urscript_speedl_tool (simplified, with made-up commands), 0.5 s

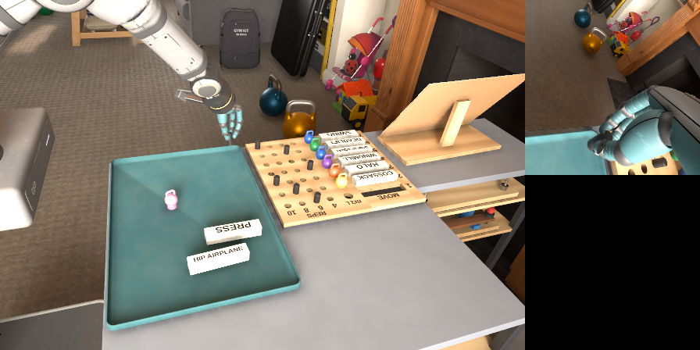R -59 485 820, 0 100 0, 50 0 87, 6, tips 13 30 105, 18 50 106, 4 47 105. Base. Camera 548, 3 60 80, 100 -5 0

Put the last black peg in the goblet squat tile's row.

speedl(in_tool([-0.187, 0.028, -0.027, 0.00, -0.02, 0.32]), a=5)
rq_move(255)
set_thumb([-0.001, 0.005, -0.001])
set_index([0.000, 0.000, 0.000])
set_middle([0.001, -0.002, -0.001])
set_base([0.000, 0.000, 0.000])
